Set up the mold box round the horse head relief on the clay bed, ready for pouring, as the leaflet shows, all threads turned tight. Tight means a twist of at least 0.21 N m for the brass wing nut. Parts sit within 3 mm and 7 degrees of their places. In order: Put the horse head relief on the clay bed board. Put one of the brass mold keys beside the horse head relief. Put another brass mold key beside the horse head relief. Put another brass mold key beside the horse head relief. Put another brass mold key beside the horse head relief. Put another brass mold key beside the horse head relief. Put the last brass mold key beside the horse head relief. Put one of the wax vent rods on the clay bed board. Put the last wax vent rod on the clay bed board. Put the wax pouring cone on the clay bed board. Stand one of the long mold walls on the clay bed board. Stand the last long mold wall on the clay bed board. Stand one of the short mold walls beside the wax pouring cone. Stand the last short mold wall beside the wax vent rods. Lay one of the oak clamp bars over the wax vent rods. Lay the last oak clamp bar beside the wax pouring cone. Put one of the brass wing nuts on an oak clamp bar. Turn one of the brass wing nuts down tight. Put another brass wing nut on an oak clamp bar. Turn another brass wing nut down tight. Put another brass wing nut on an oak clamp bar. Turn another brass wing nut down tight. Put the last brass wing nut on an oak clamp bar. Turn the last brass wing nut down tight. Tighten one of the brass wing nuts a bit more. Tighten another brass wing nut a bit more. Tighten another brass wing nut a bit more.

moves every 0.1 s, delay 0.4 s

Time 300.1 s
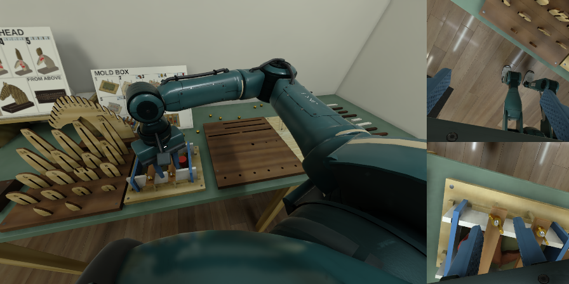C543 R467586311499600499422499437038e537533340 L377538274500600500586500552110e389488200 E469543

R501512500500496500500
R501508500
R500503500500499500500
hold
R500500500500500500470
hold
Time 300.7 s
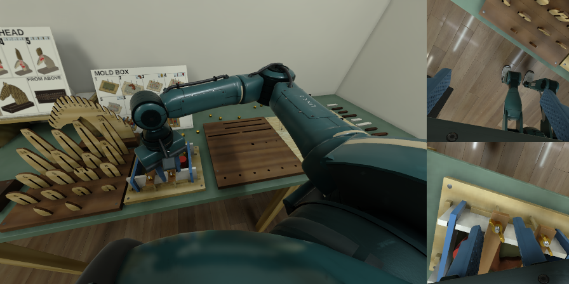C543 R467591311499600499426499432038e537535341 L377538274500600500586500552110e389488200 E469543

hold
hold
hold
hold
R500499500500504500500
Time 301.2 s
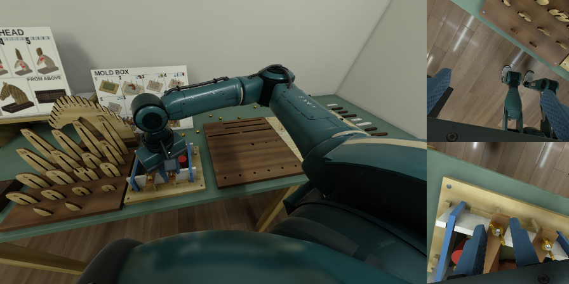C543 R467592311499600499427499432024e537536341 L377538274500600500586500552110e389488200 E469543

R500499500500522500496
R500500500500542500500e500498500
R500500500500553500500
R500499500500555500500e498496499
R500499500500555500500
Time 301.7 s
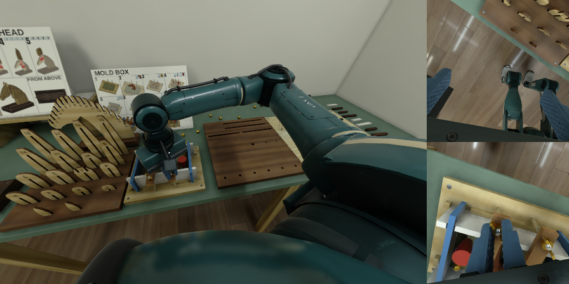C543 R467592311499600499425499434011e537536341 L377538274500600500586500552110e389488200 E469543

R500499500500555500500
R500499500500555500500e500496500
R500499500500556500500
R500499500500556500500
R500499500500552500500e501496500
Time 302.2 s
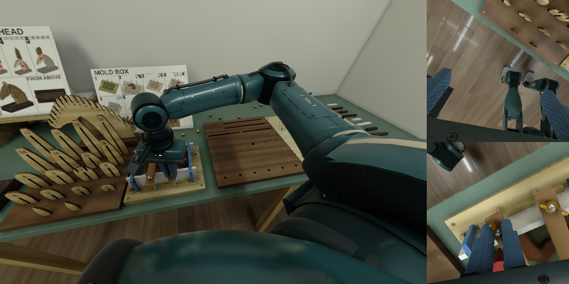C543 R467591311499600499401500516011e537534340 L377537274500600500586500552110e389488200 E469543

R500499500500533500500
R500499500500513500500
hold
hold
hold
